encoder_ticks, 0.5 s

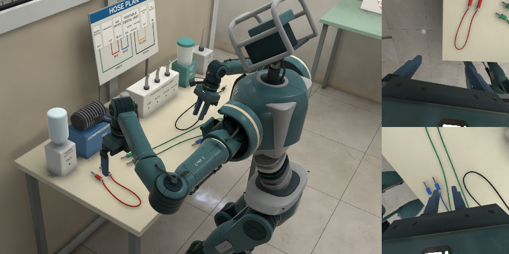R joints 53 57 -62 132 71 -81 3, 359 -147 916, 14 29 -95, 91 -42 0, 31. L joints 122 94 -105 124 -83 102 -159, 318 401 1038, 4 -1 -100, -19 -98 0, 110. Torso joints 398. Base. Camera -397 1269 1977, 40 -72 -57, -84 -53 8
2654,2691,1338,3544,2860,1131,2087,31,3434,3112,849,3462,1103,3212,238,110,398,0,0,2048

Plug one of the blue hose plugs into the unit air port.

2631,2617,1288,3508,2831,1158,1966,31,3433,3112,849,3462,1103,3212,238,110,398,0,0,2048
